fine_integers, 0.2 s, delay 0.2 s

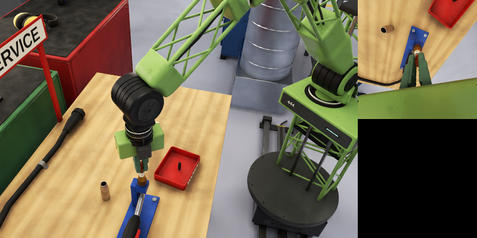R 943 30 170, 0 0 -100, -98 21 0, 8. Camera 1187 523 841, -44 -61 -66, -83 56 4
94288,2965,16971,19733,-24411,39,804

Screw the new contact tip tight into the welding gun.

94227,3036,16972,26539,-16781,50,30
